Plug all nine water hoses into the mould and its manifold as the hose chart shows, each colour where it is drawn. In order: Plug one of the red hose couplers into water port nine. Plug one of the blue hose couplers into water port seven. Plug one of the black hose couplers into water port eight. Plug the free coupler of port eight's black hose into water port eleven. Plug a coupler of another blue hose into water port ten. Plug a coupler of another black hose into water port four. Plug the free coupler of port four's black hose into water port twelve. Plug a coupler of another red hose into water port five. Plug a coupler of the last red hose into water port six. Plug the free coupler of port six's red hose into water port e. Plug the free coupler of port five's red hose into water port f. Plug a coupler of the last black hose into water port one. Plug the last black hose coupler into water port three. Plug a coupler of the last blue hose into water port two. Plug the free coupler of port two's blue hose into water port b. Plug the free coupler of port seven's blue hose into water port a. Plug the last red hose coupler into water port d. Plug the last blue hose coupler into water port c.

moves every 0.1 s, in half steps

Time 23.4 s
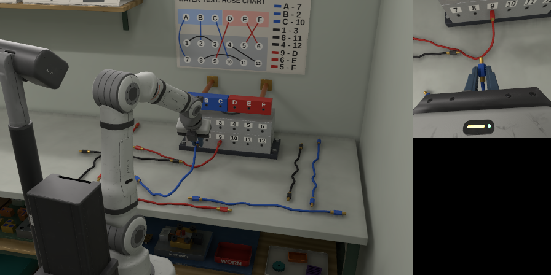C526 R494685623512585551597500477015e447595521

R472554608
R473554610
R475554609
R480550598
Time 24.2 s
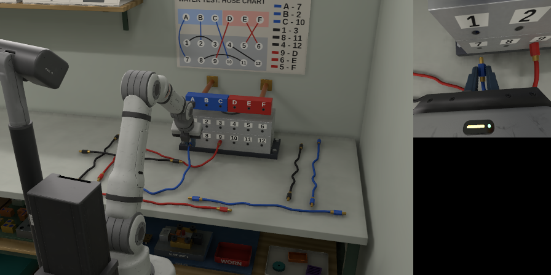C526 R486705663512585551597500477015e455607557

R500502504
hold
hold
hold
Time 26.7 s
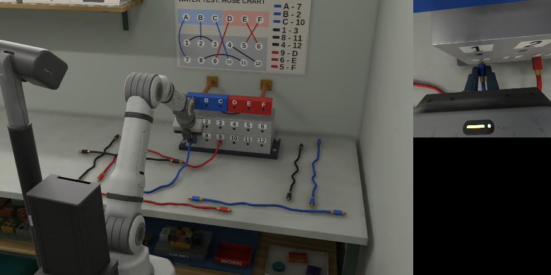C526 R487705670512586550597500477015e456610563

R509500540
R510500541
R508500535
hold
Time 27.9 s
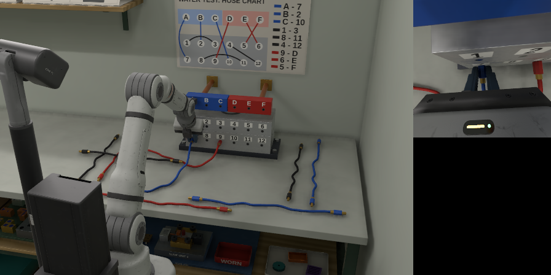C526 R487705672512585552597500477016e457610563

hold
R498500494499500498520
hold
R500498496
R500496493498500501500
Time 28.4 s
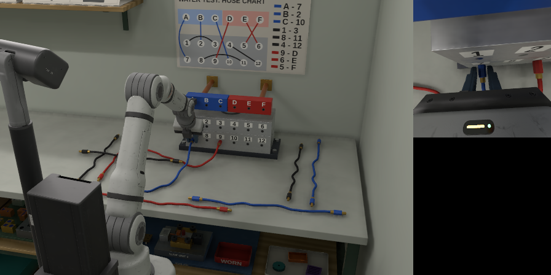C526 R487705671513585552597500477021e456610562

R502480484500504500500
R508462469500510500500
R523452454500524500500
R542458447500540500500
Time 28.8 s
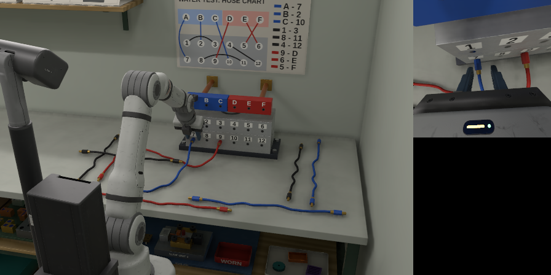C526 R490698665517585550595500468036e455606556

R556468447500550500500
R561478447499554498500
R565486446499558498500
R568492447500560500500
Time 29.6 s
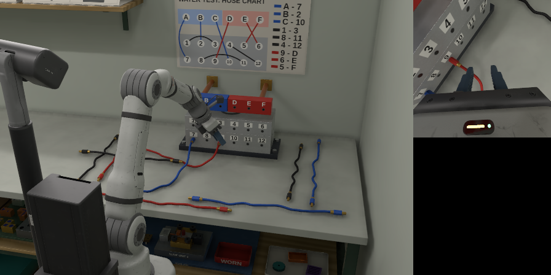C526 R517692641549585520537500407036e457604550

R564504445499562498500
R561506444499562498500
R560508445500562500500
R557508444500562500500
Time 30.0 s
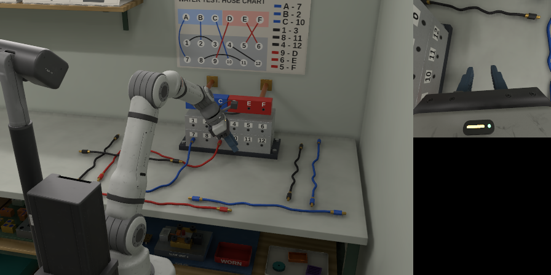C526 R530694629553585496491500400036e462607554

R555510445500562500500
R555512445498560501500
R554512447497560499500
R552512448499562498500
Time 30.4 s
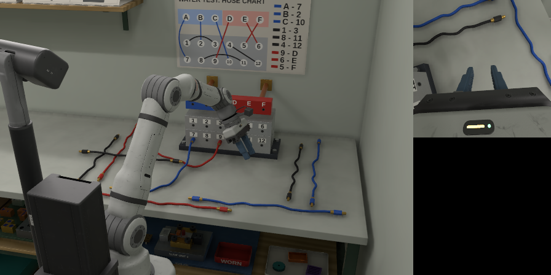C526 R542696617545585472448500415036e471612559

R552514448500562500500
R551514446500560500500
R549514447499560498500
R549514450499560498500
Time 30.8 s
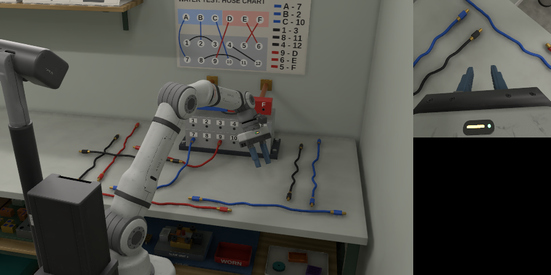C526 R552699607530585457418500443036e482619562

R550514449500562500500
R550516449500562500500
R547518448500560500500
R547522451500558500500
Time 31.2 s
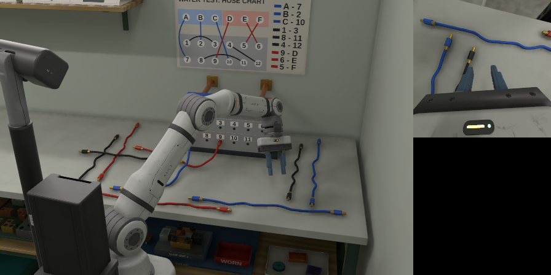C526 R564703594504585447400500492036e496629563

R545528455500554500500
R537534462500546500500
R523536473499532498500
R512532485499518498500
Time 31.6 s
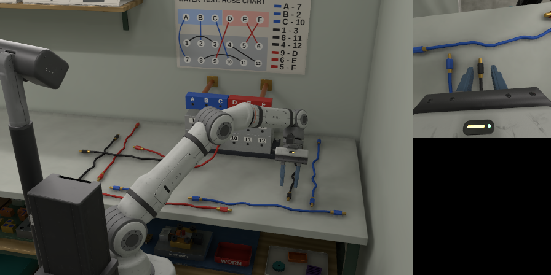C526 R572710585486585449403500526036e507639561

R504518495
hold
hold
hold
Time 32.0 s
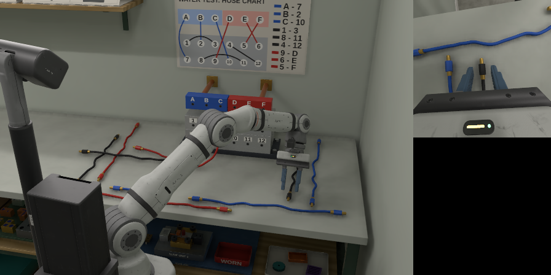C526 R572712585485585449404500529036e508640561

R502510499500500500497
R501518497500500500496
R500522496
R499520498500500500495
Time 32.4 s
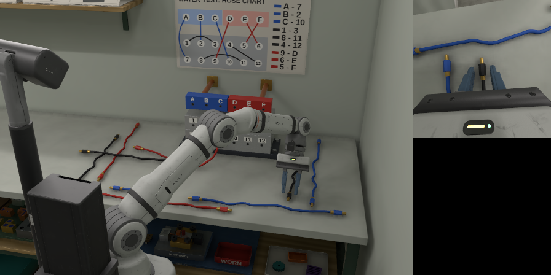C526 R572715584485585449404500529032e509641561

R499516498
R499512498
hold
R502502499
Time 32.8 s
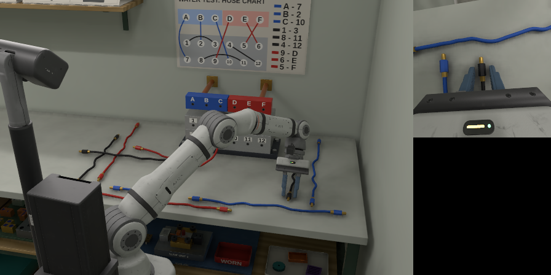C526 R572718584485585449404500529029e509641561

R502502499500500500471
hold
hold
hold
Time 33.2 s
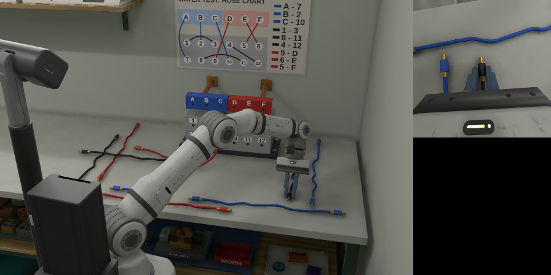C526 R572718584485585449404500529016e509641561

hold
hold
R498480494500494500500
R496458483500484500500
R491440468500470500500
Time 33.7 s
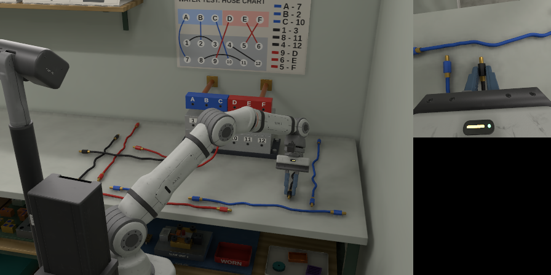C526 R572714582488585448403500523015e507637559

R488438455500456500500
R485442450500448500500
R481448448500444500500
R480454451500442500500
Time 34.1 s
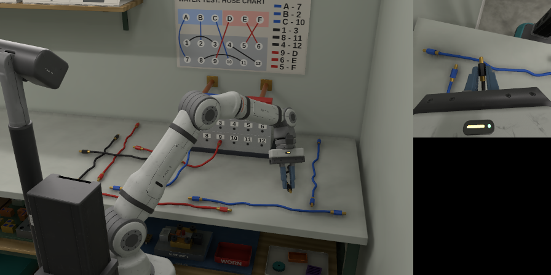C526 R569702572508585447401500486015e494620550

R480456454500444500500
R477458460500444500500
R474458467498444501500
R468456473498444501500
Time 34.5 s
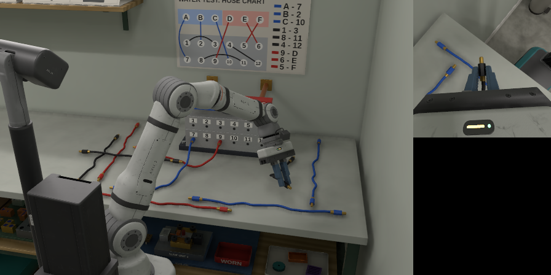C526 R564692564529585455416500446015e478606538

R463458483501444502500
R458458494501444502500
R453456504500444500500
R447458517500444500500
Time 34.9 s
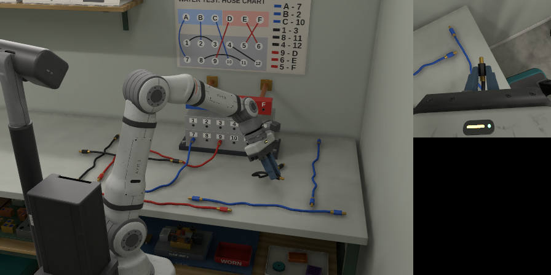C526 R555683562545585471446500416015e460597525

R442460528501444502500
R437464543501444502500
R435466554501444502500
R432472565500444500500
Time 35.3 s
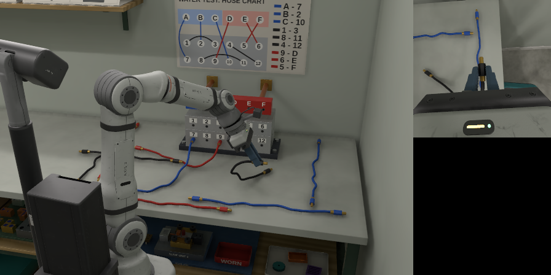C526 R541675571553585492486500401015e446594515

R431480573500442500500
R430492583501442502500
R431502592501444502500
R433514600499444503500
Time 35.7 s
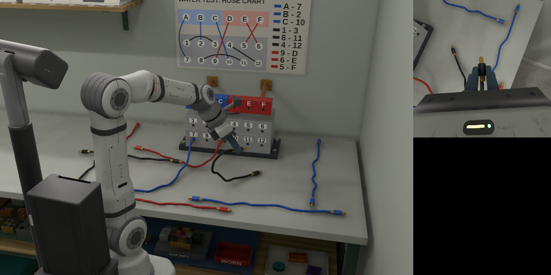C526 R526672589551584515528500404015e441594510

R436524603499442503500
R439536605501444502500
R442544606501444502500
R446550608501446502500
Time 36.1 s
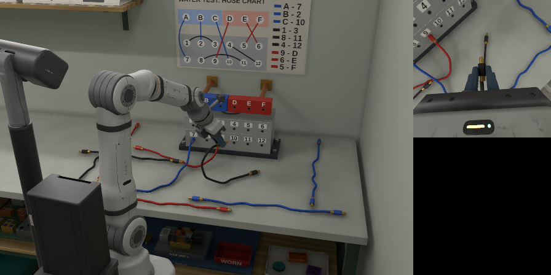C526 R513679611540585534566499425015e445594517

R450554608501448502500
R455556607501452502500
R459560607501454502500
R465562608501458502500
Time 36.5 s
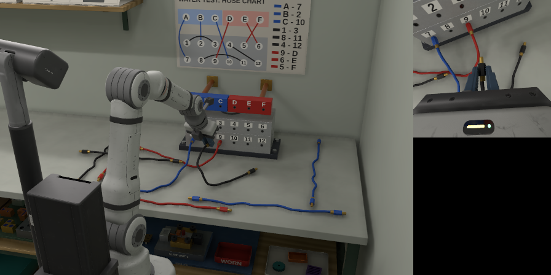C526 R503691634525585546588499453015e452597533

R471562607501462502500
R482556597501470502500
R491548582501480502500
R498534560501488502500
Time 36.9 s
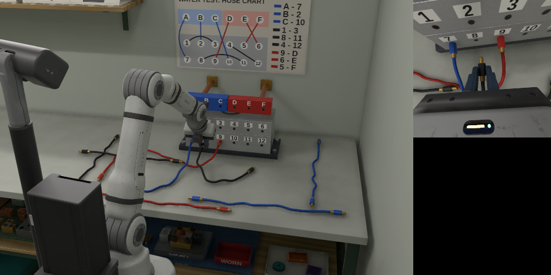C526 R499703655514585551597500474015e459605551

R503522541
R503510519
hold
R500500500
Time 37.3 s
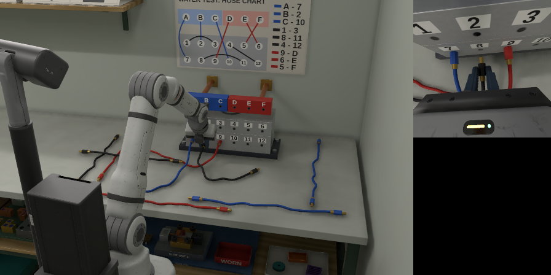C526 R499706660512585551597500477015e460608556

hold
hold
hold
hold
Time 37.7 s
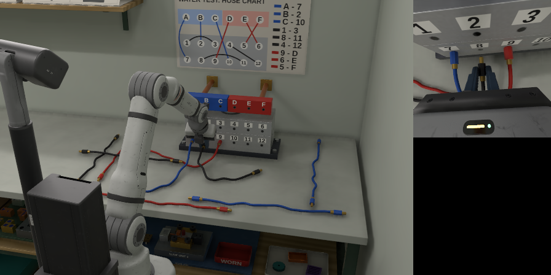C526 R499706660512585551597500476015e460608557

R503496508
R504494517
R505496518
R504498514
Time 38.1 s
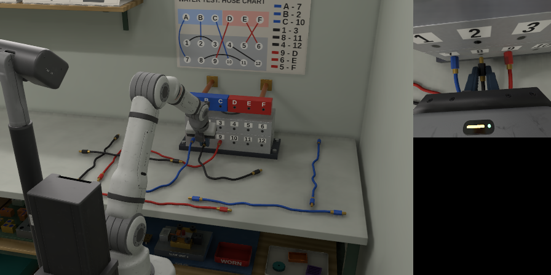C526 R500705663512585551597500476015e461609558

R503498512
R502500511
R503500512
R504500514
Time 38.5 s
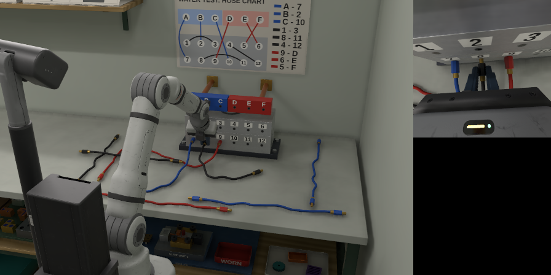C526 R500705665512585551597500477015e462610560

R503500512502500499500
hold
hold
hold
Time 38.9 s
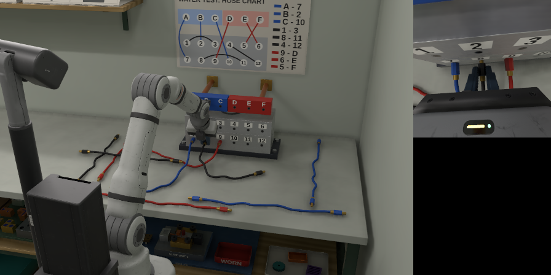C526 R501705666512585551597500477015e462610560

R505500516
R507500526
R509500532
R509500537
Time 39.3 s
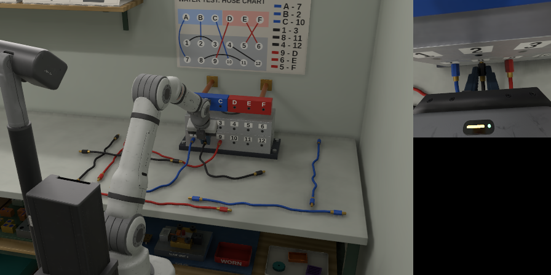C526 R501705667511586549597500477015e462611562

R509500537
R507500533
hold
R508500531
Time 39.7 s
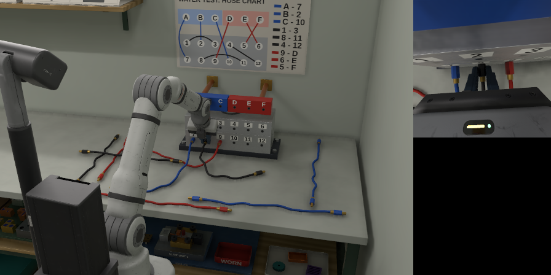C526 R501705668511587548597500477015e463612563

R506500520
R503498508508500497507
R501498502
R501498497
